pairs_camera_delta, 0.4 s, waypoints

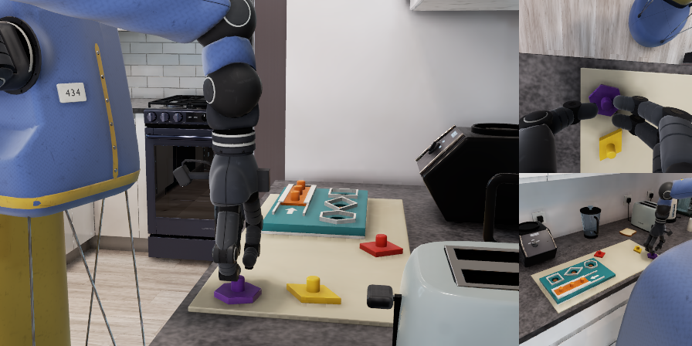R -34 141 945, 1 97 25, 17 -24 95, 21, tips 0 -23 159, 15 21 160, -15 21 161. Camera 370, 0 -98 -19

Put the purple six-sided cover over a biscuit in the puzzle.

position x=+3 y=+24 z=+6 thumb thumb_x=+0 thumb_y=+0 thumb_z=+0 index index_x=+0 index_y=+1 index_z=+0 middle middle_x=+0 middle_y=+0 middle_z=+0
